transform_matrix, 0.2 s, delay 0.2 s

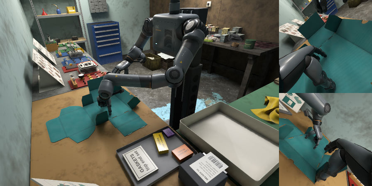R 424 -89 127, 29 0 -96, 93 24 28, 84, tips 17 -3 124, 28 97 125, 6 99 124, -17 98 121. L 585 32 17, 1 -1 -100, -3 100 -1, 59, tips 16 5 123, 28 -97 125, 6 -44 74, -13 -41 66. Base. Camera 797 857 597, -42 -76 -50, -86 50 -5
right matrix: -0.227 0.931 0.286 0.424 0.971 0.238 -0.005 -0.089 -0.073 0.277 -0.958 0.127; gripper: 0.084; thumb: 0.017 -0.003 0.124; index: 0.028 0.097 0.125; middle: 0.006 0.099 0.124; ring: -0.017 0.098 0.121
left matrix: -1.000 -0.030 0.005 0.585 -0.030 1.000 -0.007 0.032 -0.005 -0.007 -1.000 0.017; gripper: 0.059; thumb: 0.016 0.005 0.123; index: 0.028 -0.097 0.125; middle: 0.006 -0.044 0.074; ring: -0.013 -0.041 0.066
base: 0.000 0.000 0.000

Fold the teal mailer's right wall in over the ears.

right matrix: -0.114 0.908 0.404 0.398 0.993 0.112 0.028 -0.068 -0.020 0.404 -0.914 0.088; gripper: 0.077; thumb: 0.017 0.000 0.125; index: 0.028 0.095 0.126; middle: 0.006 0.096 0.125; ring: -0.017 0.097 0.121
left matrix: -1.000 -0.028 -0.006 0.582 -0.028 1.000 -0.004 0.037 0.006 -0.004 -1.000 -0.003; gripper: 0.044; thumb: 0.017 0.001 0.124; index: 0.028 -0.094 0.125; ring: -0.013 -0.041 0.065
